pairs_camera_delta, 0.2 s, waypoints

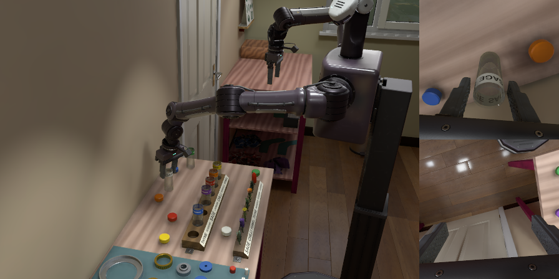R 294 -283 1806, -1 90 44, -41 40 -82, 110. L -168 134 1591, -13 83 54, -68 32 -66, 48. Base. Camera 912, 1 -90 -44

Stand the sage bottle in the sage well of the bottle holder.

R: position x=+0 y=+0 z=+0 rotation rx=+0.0 ry=+0.0 rz=-0.1 | L: position x=+0 y=+0 z=+0 rotation rx=+0.1 ry=-0.1 rz=+0.3 grip=-33 | base forward=+0 left=+0 turn_left=+0.0
